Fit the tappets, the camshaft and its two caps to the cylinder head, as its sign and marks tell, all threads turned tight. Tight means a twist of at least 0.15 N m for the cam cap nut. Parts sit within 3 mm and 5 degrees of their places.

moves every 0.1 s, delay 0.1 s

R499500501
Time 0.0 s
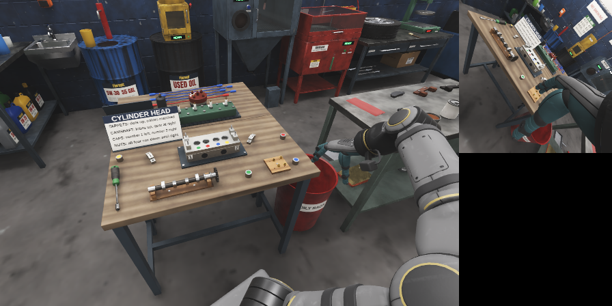C541 R568605355500600500446500584081t513490603i518589604m503590605e554561263

hold
Re493495503
hold
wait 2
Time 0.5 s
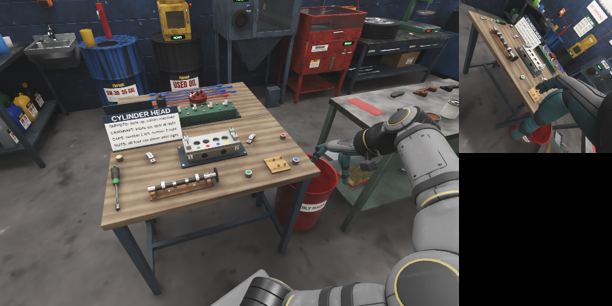C541 R568605355500600500446500584081t513490603i518589604m503590605e553560264

hold
hold
B501500499
B508501495
B519503488
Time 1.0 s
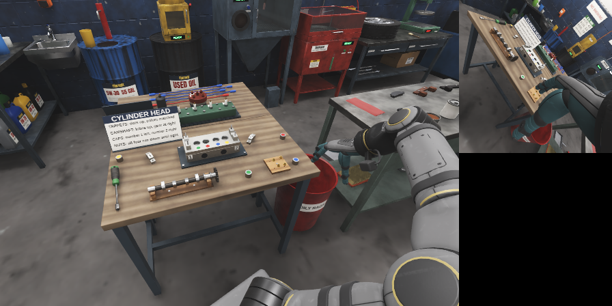C541 R568605355500600500446500584081t513490603i518589604m503590605e552560264

B532504481
B544505474
B554506467
B561507463
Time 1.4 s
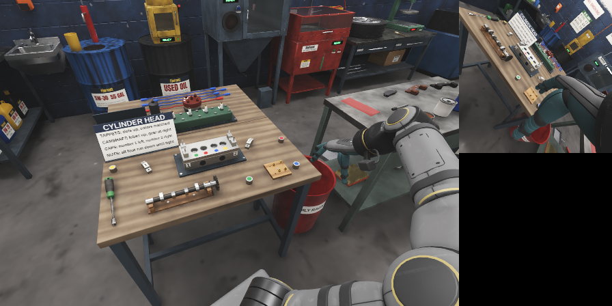C541 R563609362500600500447500585081t513490603i518589604m503590605e548564269

B564507461
B565507460
B563507461
B558507464
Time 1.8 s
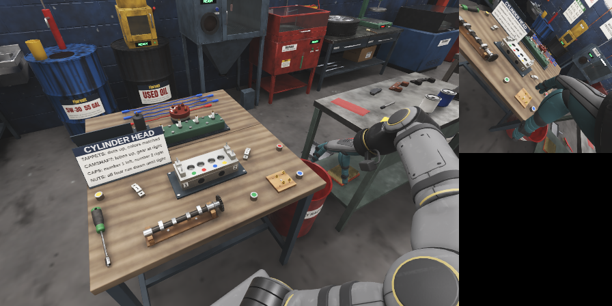C541 R563605358500600500447500585081t513490603i518589604m503590605e549559265

B551506469
B541505475
B529504482
B515502490
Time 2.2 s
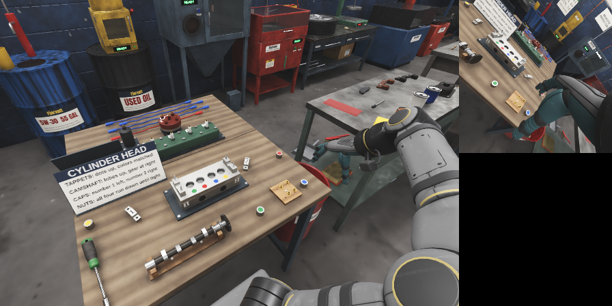C541 R568607360500600500446500584081t513490603i518589604m503590605e553562267

hold
hold
hold
hold
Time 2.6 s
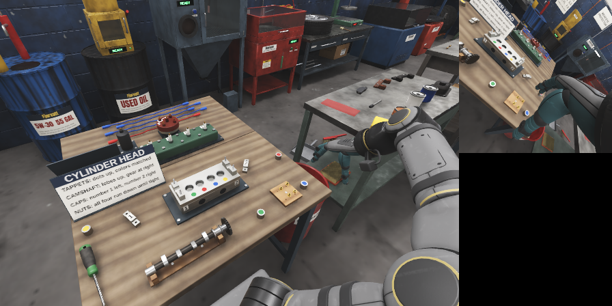C540 R567602356500600500445500584081t513490603i518589604m503590605e551557265

hold
hold
Ri501500500
Rm501500500
Ri502500500m502500500
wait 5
R500494506t500505501i500492501m500494500
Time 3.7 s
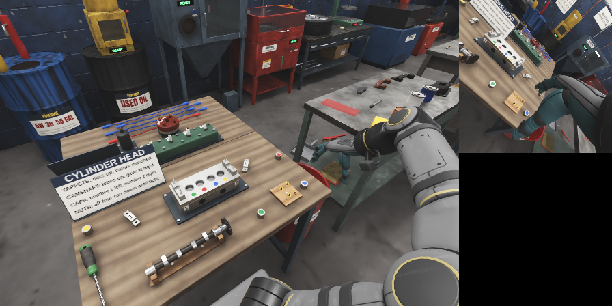C540 R567602356500600500445500584081t513490603i520589604m505590605e552557265

R502491513t500511501i500486501m500489500
R504506525t500512501i500486501m500488500
R506528534t500512500i500489500m500488500
R508547541t500511500i500490500m500488500
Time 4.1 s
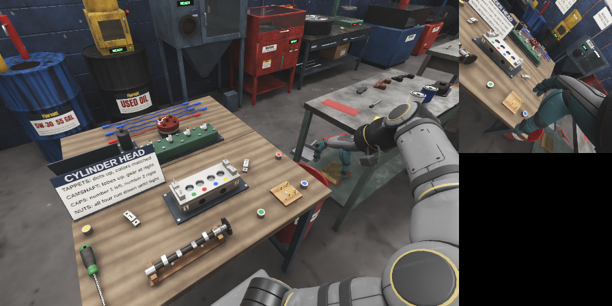C540 R567601359500600500445500584067t513499605i520576606m505580605e553557268

R508557544t500510500i500496500m500489500
R508561545t500505500i500496500m500495500
R508563546t500504500m500497500
R508563546t500509499i500494499m500496499
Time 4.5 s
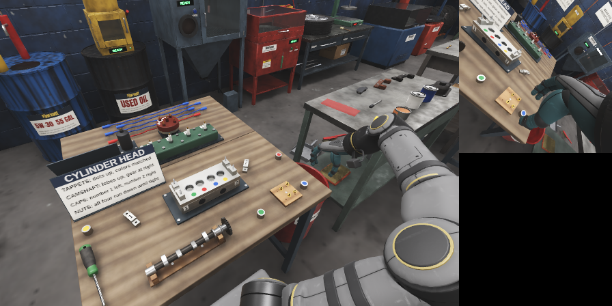C540 R570616371499600500445500584045t513510605i520568606m505568605e561563278

R508563546t500501500i500499500m500499500
R507563545t500509499i500495499m500495499
R507562544t500497500i500502500m500501500
R506557539
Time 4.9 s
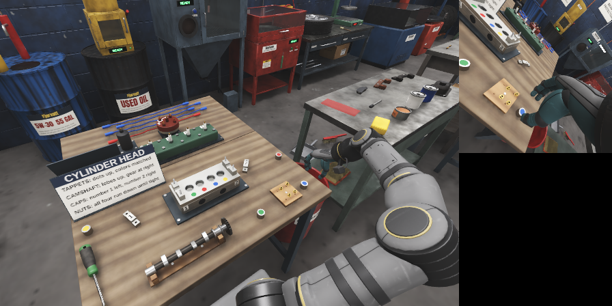C540 R573635385499600500445500583037t513515604i520565605m505565605e569574291

R505550533
R504540523i500501500
R502530514500500499500
R501518507
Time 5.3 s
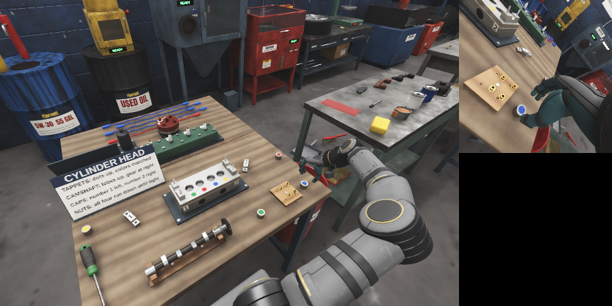C541 R574651396499600500445500583041t513513604i520566605m505566605e571586303

hold
hold
hold
hold
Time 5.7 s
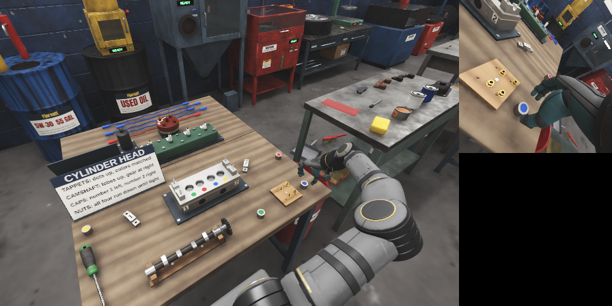C540 R575656397500600500445500583041t513512604i520566605m505566605e571589305

R499512503
R499524506
R498529506
R498526504
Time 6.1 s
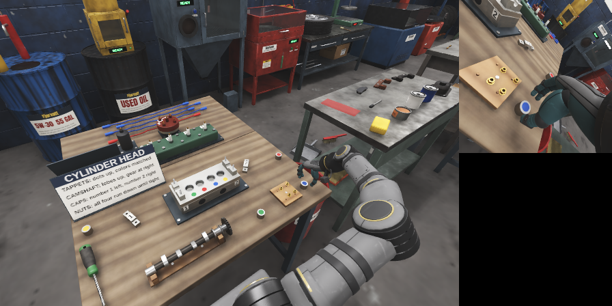C540 R575660398500600500445500583041t513512604i520566605m505566605e572590306

R499517502
hold
hold
R499501500
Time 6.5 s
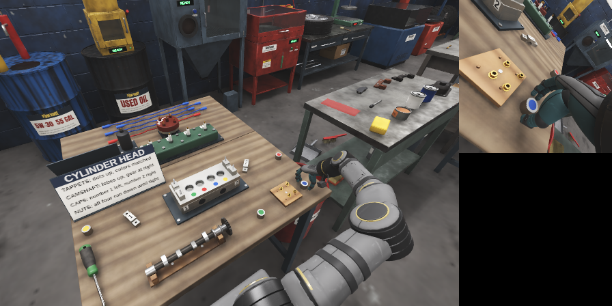C540 R575665399500600500445500583041t513512604i520566605m505566605e572594307

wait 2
Rt500503500i500498500m500498500
Rt500509500i500492500m500492500
Rt500512500i500488500m500489500
Rt500502500i500498500m500499500
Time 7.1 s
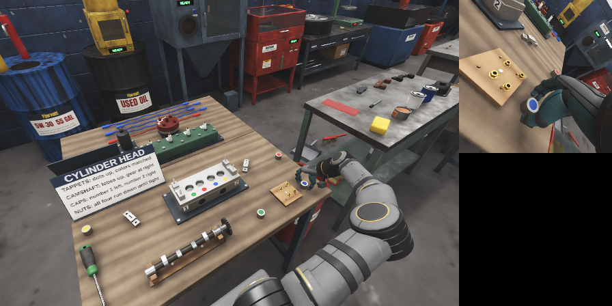C540 R575666399500600500445500583036t513515604i520564605m505564605e572594307

Rt501512498i499495499m500495499
Rt502523492i499490497m500490496
R499498500t503532487i498484495m499484494
R499490500t503528488i498484495
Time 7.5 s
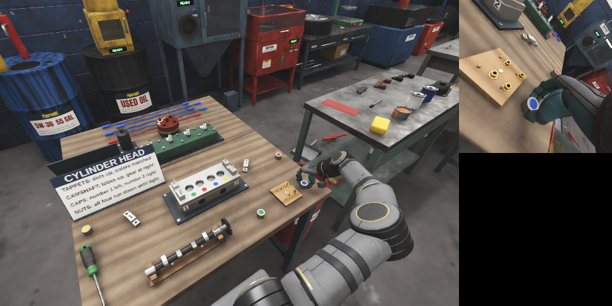C540 R575666399500600500445500583022t513524604i520558605m505558605e572594307

R498479500t503528488i498483495m499484494
R492466500e494478496
R482456500e491470494
R465455499t503529487m501486494e487462492
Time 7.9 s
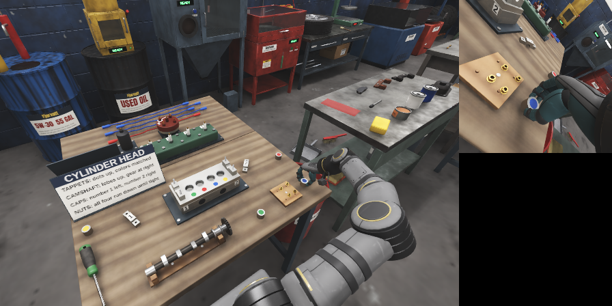C541 R574661399500600500445500583020t513524604i520557605m504556604e572592306

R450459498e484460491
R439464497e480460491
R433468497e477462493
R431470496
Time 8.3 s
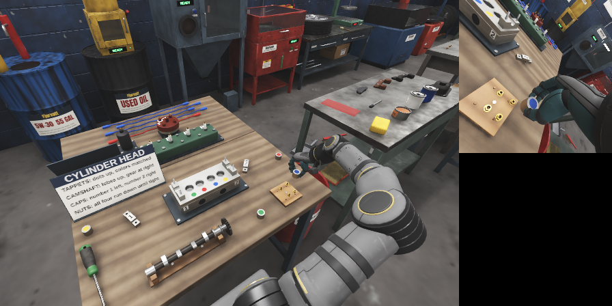C540 R562648399500600500445500584020t513524604i520557605m505557605e567580304

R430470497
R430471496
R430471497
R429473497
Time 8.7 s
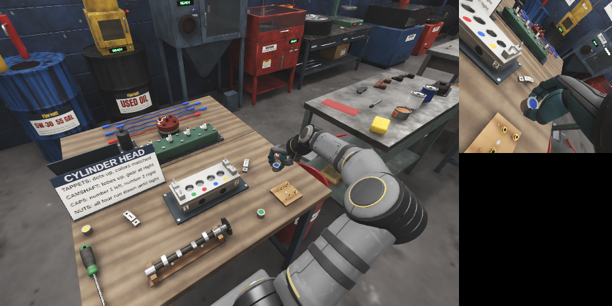C540 R541638397501600500445500584020t513524604i521557605m505557605e559569302

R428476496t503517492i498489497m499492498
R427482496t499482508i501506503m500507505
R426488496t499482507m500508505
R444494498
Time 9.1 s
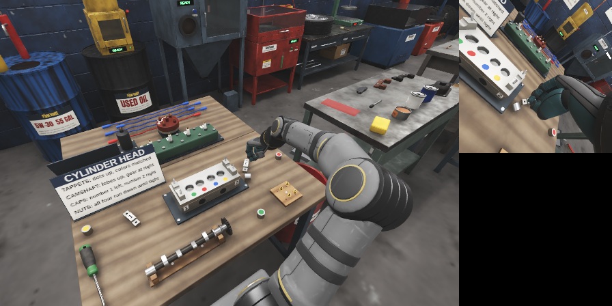C540 R519631396501600500445501583000t514542599i519548604m505546602e549561302

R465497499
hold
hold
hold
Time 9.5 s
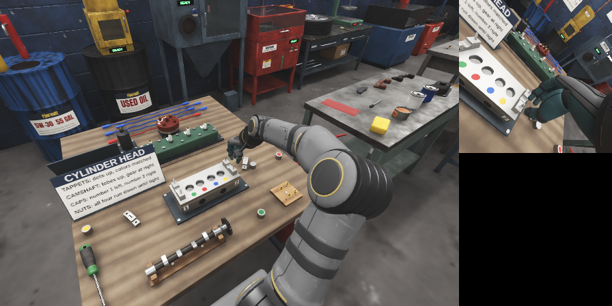C540 R505629395500600500445500584015t513526604i520553605m505553605e543558304

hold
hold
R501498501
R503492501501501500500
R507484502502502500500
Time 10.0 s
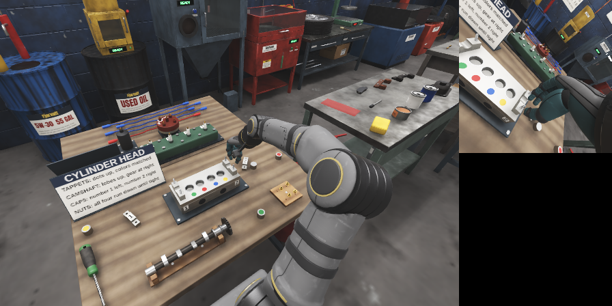C540 R505629395500600500445500583015t513525604i520553606m505553605e543558304

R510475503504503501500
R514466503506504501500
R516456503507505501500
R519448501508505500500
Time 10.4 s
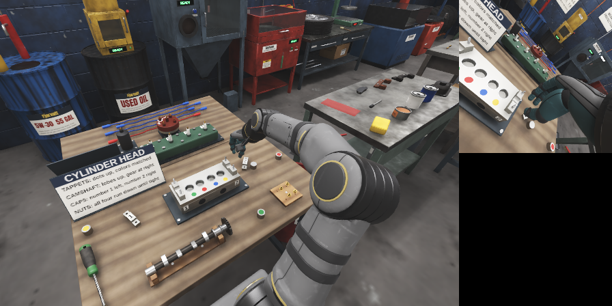C541 R508621396499600504448496585015t513525604i520553606m505553605e543557301

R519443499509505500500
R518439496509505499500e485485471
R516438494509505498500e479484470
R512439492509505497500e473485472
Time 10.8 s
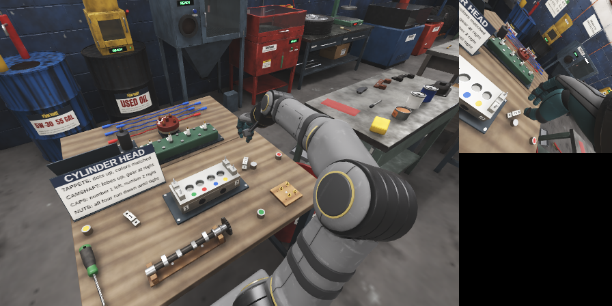C540 R514603396500599514453488587015t513525604i520553606m505553605e541553293

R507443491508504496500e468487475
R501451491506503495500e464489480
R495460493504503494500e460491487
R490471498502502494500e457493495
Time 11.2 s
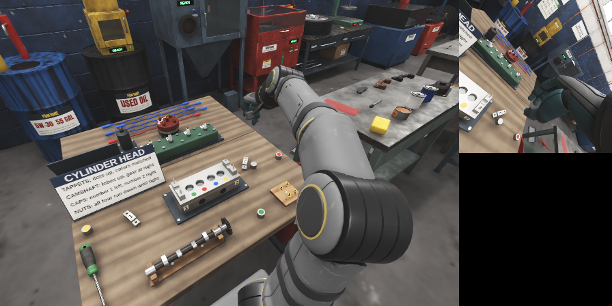C540 R516586394505597522456482588015t513525604i520553606m505553605e532548284

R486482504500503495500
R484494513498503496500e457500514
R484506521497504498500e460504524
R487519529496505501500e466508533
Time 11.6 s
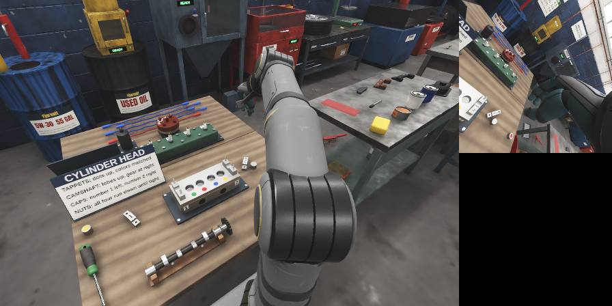C540 R512579395511597523457484589015t513525604i520553606m505553605e519547284

R492533536494507505500e474512541
R498544539493507508500e483515546
R504553540491508512500e493519550
R511559538491509515500e504521550
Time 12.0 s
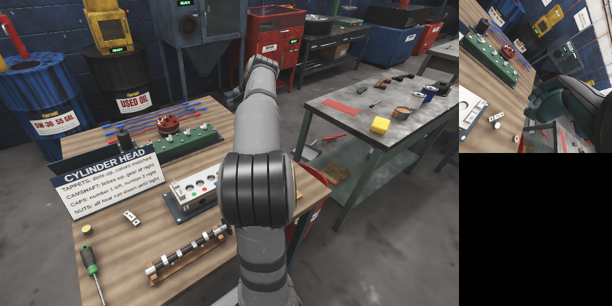C540 R509589405508598516464488593015t513525604i520553606m505553605e509550295

R518562536490510518500e513523549
R524562532491510521500e522525546
R528559528492511523500e529526542
R531554524493512524500e534526536
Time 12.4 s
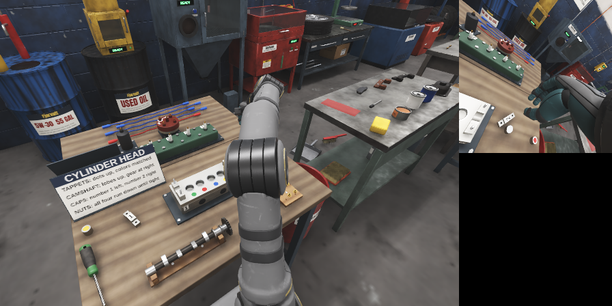C541 R513608415491599505475493597015t513525604i520553606m505553605e511556310

R532548520495512525500e537525530
R533541517496512525500e538524524
R533534514498512523500e537523519
R532526512499512522500e535521513
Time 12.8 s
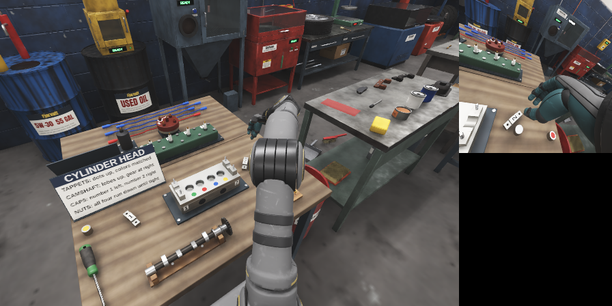C541 R522623421466594501489495599015t513525604i520553606m505553605e521564321

R530520510500511519500e532518509
R526515508501510517500e528515506
R522511505501508514500e523512504
R516507504501506510500e517509502
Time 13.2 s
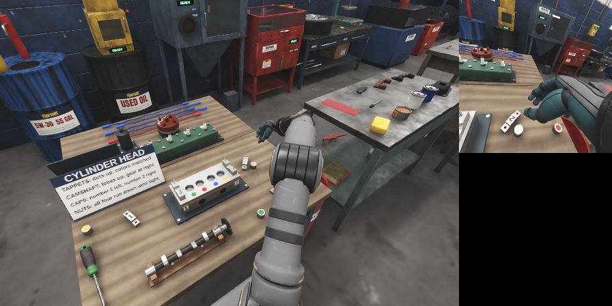C541 R530629425448585506501494600015t513525604i520553606m505553605e531570325

R511504502
R506502501501502503500
hold
hold
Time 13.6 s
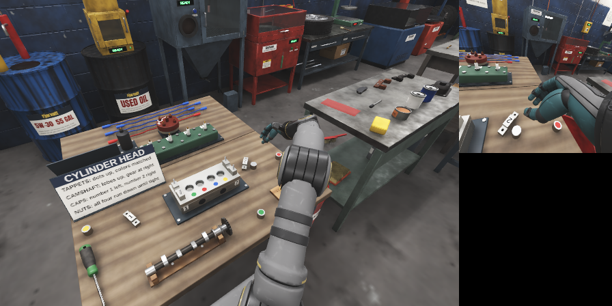C541 R534630425442581509506494600015t513525604i520553606m505553605e536573325

hold
R500502500500500501500i500501500
R502514500499501505500t500494500i500506500m500506500
R505530500499502509500t500488500i500512500m500512500
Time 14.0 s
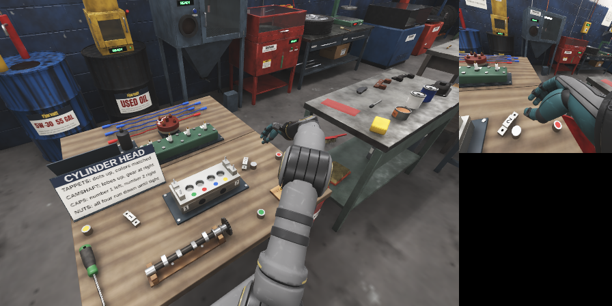C541 R534631425442581509506494600016t513525604i520554606m505554605e536573325

R508548499498504514500t500487500i500512500m500512500
R509559499498505518500t500491500
R508557498498505519500
R506549499498505517500
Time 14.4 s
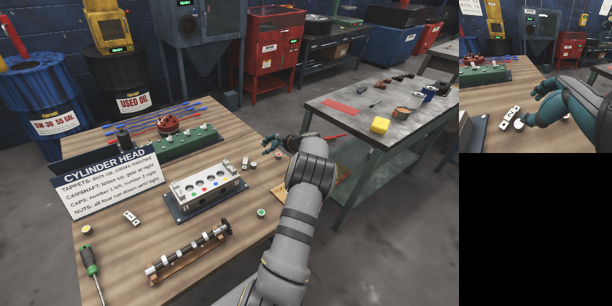C541 R536644425431572510511497599040t513513604i520566606m505566605e541580328

R503539499499503512500
R498532500499502507500
R494525501
R490518501
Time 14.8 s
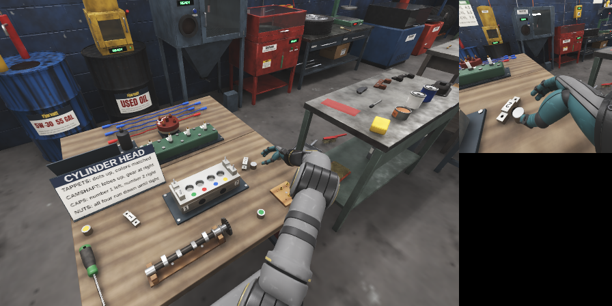C541 R536657425422562511514500599042t513512604i520566606m505566605e546590330

R491511501
hold
hold
hold
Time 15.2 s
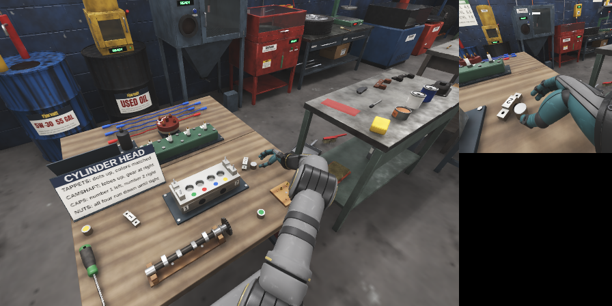C541 R534660425422562511514500599042t513512604i520566606m505566605e546592331

hold
R490508502
R481516503
R477520504
R479518503
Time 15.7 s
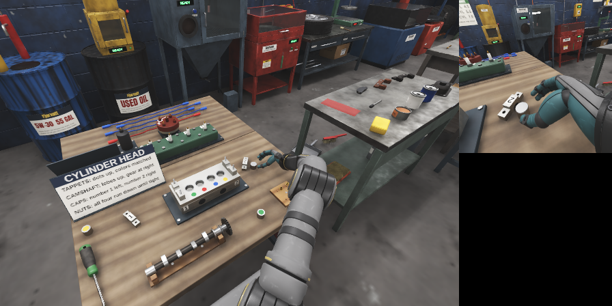C541 R532662426422562511514500599042t513512604i520566606m505566605e545593332

R486511502
hold
hold
hold
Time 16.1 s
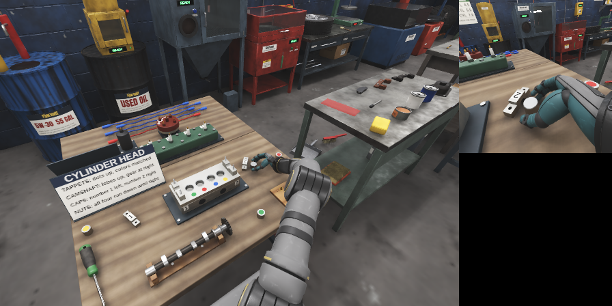C541 R527667427422562511515500599042t513512604i520566606m505566605e544595333

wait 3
Rt500507500i500494500m500494500
R500500500t500512500i500489500m500489500
Rt500510500m500491500
Rt500506499i500497499m500498499
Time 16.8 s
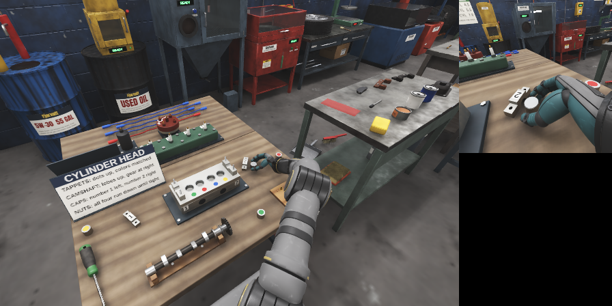C541 R526667427422562511514500599032t513517604i520562606m505561606e544595333

Rt501512497i499495498m500495498
Rt501519494i499492497m500492496
Rm500490497
Rt501517495i499491498
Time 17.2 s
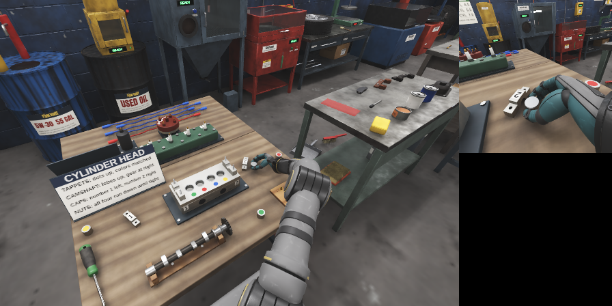C541 R527667427422562511514500599022t513523604i520557605m505558605e544595333

Rm500490497
hold
hold
hold
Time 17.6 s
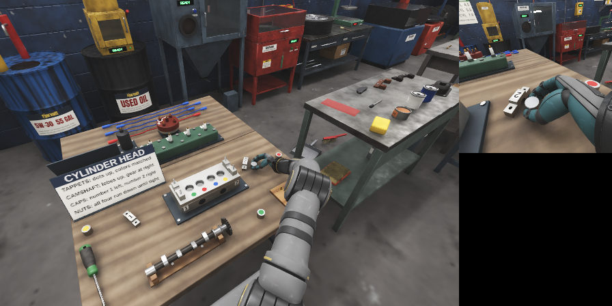C541 R527667427422562511514500599021t513523604i520556605m505558605e544595333

Re508502497
Re516505493
Re522508491
Re524510489
Re525512487
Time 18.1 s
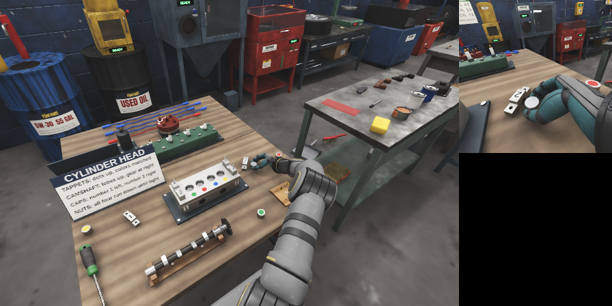C541 R526667427422562511514500599021t513523604i520556605m505558605e548596331

Re523514489
Re522515487
hold
hold
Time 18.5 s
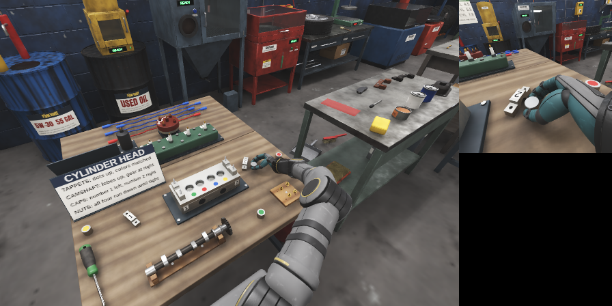C541 R526667426422562511514501599021t513523604i520556605m505558605e555600328

hold
hold
hold
hold
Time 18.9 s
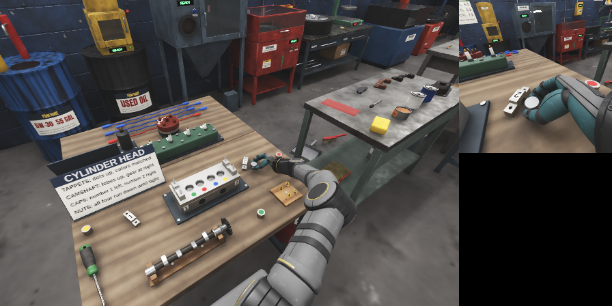C541 R527667427422562511515500599021t513523604i520556605m505558605e557602327

R500491499500500498500
R500483497499500494500
R500481495499498488500
R499485494498496482500
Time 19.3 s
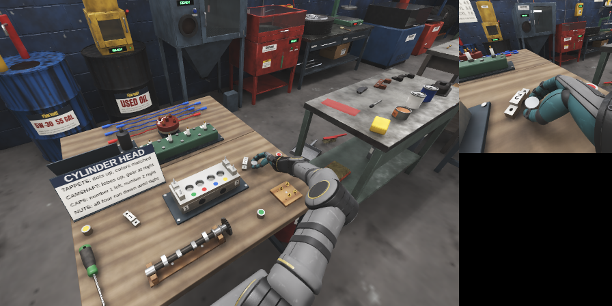C541 R527664426424564511515500599021t513523604i520556605m505558605e557600326

R499489493498495478500
R500491492498494475500
R501492491499494474500
R501493490499494474500
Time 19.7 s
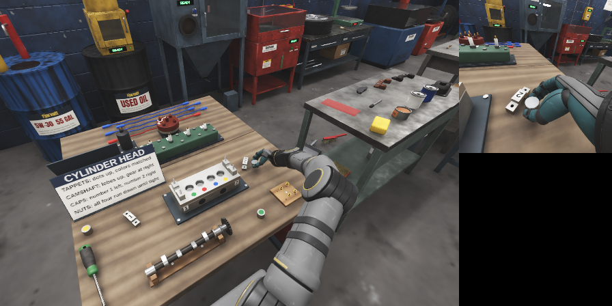C541 R527661424440580506509499600021t513523604i520556605m505558605e553589326

R501494489499494474500
R500494489498494475500
R500495489498493475500
R500496489498493475500
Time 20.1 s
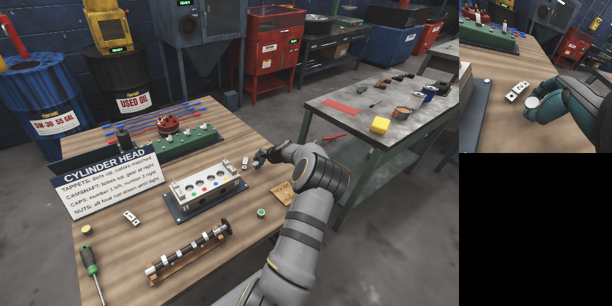C541 R528660420464593502502499600021t513523604i520556605m505558605e545579326

R500497489499493474500
R500498489500494474500
R500500489502494474500
R500501488503494474500
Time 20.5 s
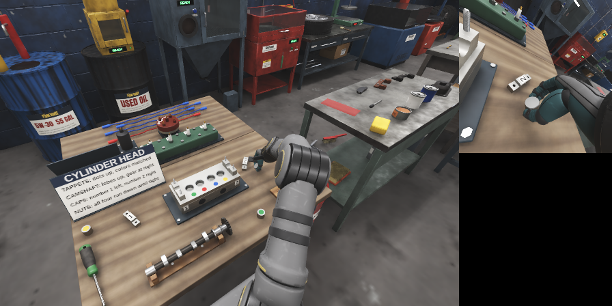C541 R529660417490600500495500600021t513523604i520556605m505558605e534572325

R500503488503494475500
R499503488503494475500
R499504488503494475500
R499505489503494474500
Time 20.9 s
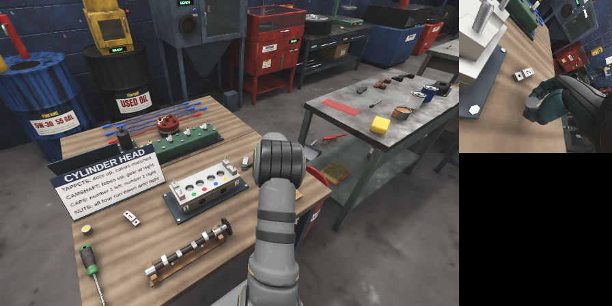C541 R530661413517599503488499599021t513523604i520556605m505558605e523568324

R500505489504494474500
R500505490504494474500
R500504491504494475500
R500503493503494477500
